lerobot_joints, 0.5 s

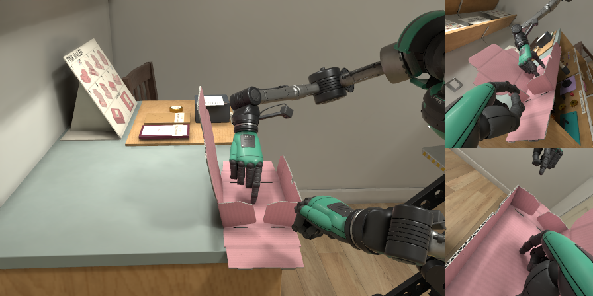R joints 64 33 -62 84 90 -70 -50, 508 -44 866, 1 1 -100, 0 100 1, 50, tips 14 2 124, 14 91 125, 6 43 72, -10 40 65, -22 39 59. L joints 3 26 21 113 88 -82 -63, 436 250 916, 30 -41 -86, -37 78 -50, 0, tips 32 -78 95, 29 -110 121, 5 -40 64, -10 -38 59, -22 -37 55. Torso joints 253. Base. Camera 609 906 1347, -3 -93 -36, -100 3 1
{"right_j1.pos": 63.9, "right_j2.pos": 32.8, "right_j3.pos": -62.2, "right_j4.pos": 84.3, "right_j5.pos": 90.1, "right_j6.pos": -69.5, "right_j7.pos": -50.2, "right_grip.pos": 52, "right_thumb_x.pos": 13.8, "right_thumb_y.pos": 1.8, "right_thumb_z.pos": 123.6, "right_index_x.pos": 14.1, "right_index_y.pos": 91.1, "right_index_z.pos": 125.2, "right_middle_x.pos": 6.0, "right_middle_y.pos": 43.2, "right_middle_z.pos": 72.5, "right_ring_x.pos": -9.7, "right_ring_y.pos": 40.0, "right_ring_z.pos": 65.1, "right_little_x.pos": -21.6, "right_little_y.pos": 39.0, "right_little_z.pos": 58.7, "left_j1.pos": 2.7, "left_j2.pos": 26.0, "left_j3.pos": 21.2, "left_j4.pos": 112.8, "left_j5.pos": 88.2, "left_j6.pos": -81.8, "left_j7.pos": -62.7, "left_grip.pos": 0, "left_thumb_x.pos": 32.4, "left_thumb_y.pos": -78.1, "left_thumb_z.pos": 94.9, "left_index_x.pos": 28.8, "left_index_y.pos": -109.8, "left_index_z.pos": 121.1, "left_middle_x.pos": 5.3, "left_middle_y.pos": -40.2, "left_middle_z.pos": 63.9, "left_ring_x.pos": -10.0, "left_ring_y.pos": -37.5, "left_ring_z.pos": 59.1, "left_little_x.pos": -22.1, "left_little_y.pos": -37.2, "left_little_z.pos": 54.7, "t1.pos": 253.3, "forward.pos": 0.0, "left.pos": 0.0, "turn_left.pos": 0.0}

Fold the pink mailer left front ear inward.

{"right_j1.pos": 63.1, "right_j2.pos": 32.5, "right_j3.pos": -62.7, "right_j4.pos": 83.1, "right_j5.pos": 89.9, "right_j6.pos": -69.1, "right_j7.pos": -51.2, "right_grip.pos": 49, "right_thumb_x.pos": 15.0, "right_thumb_y.pos": 4.0, "right_thumb_z.pos": 124.1, "right_index_x.pos": 14.9, "right_index_y.pos": 89.2, "right_index_z.pos": 125.7, "right_middle_x.pos": 6.0, "right_middle_y.pos": 43.2, "right_middle_z.pos": 71.8, "right_ring_x.pos": -9.7, "right_ring_y.pos": 40.0, "right_ring_z.pos": 65.3, "right_little_x.pos": -21.4, "right_little_y.pos": 39.0, "right_little_z.pos": 58.7, "left_j1.pos": 34.9, "left_j2.pos": 27.4, "left_j3.pos": -0.4, "left_j4.pos": 79.1, "left_j5.pos": 83.2, "left_j6.pos": -83.7, "left_j7.pos": -61.3, "left_grip.pos": 0, "left_thumb_x.pos": 32.4, "left_thumb_y.pos": -78.2, "left_thumb_z.pos": 94.8, "left_index_x.pos": 29.6, "left_index_y.pos": -109.9, "left_index_z.pos": 121.2, "left_middle_x.pos": 5.3, "left_middle_y.pos": -40.2, "left_middle_z.pos": 63.8, "left_ring_x.pos": -9.9, "left_ring_y.pos": -36.8, "left_ring_z.pos": 59.5, "left_little_x.pos": -22.1, "left_little_y.pos": -37.2, "left_little_z.pos": 55.1, "t1.pos": 252.7, "forward.pos": 0.0, "left.pos": 0.0, "turn_left.pos": 0.0}
